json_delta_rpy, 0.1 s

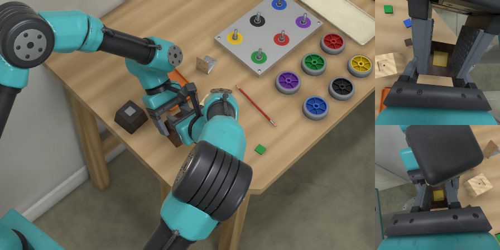R 556 -7 142, 21 78 -59, 96 -27 -1, 33. L 558 8 99, -18 -64 -75, -96 27 0, 68. Camera -90 -504 1461, 42 30 -86, 60 -80 1

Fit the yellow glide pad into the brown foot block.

{"right": {"position": {"x": -2.5, "y": -9.1, "z": 4.8}, "grip": 0.38}, "left": {"position": {"x": 1.4, "y": 2.1, "z": -0.2}, "grip": 0.61}}
